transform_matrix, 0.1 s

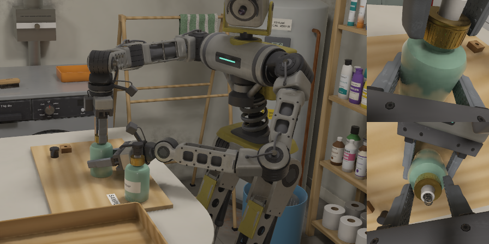R 557 -8 129, 0 0 -100, 34 94 0, 43. L 566 -18 56, 64 -72 -25, -75 -66 0, 63. Base. Camera 1234 1238 653, -58 -75 -32, -80 60 4
right matrix: -0.941 0.339 0.003 0.557 0.339 0.941 0.002 -0.008 -0.003 0.003 -1.000 0.129; gripper: 0.043
left matrix: 0.168 -0.748 0.642 0.566 -0.191 -0.663 -0.723 -0.018 0.967 -0.002 -0.254 0.056; gripper: 0.063
base: 0.000 0.000 0.000

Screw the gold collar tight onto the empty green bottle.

right gripper: 0.028
left matrix: 0.171 -0.748 0.641 0.566 -0.194 -0.663 -0.723 -0.018 0.966 -0.001 -0.259 0.056; gripper: 0.053
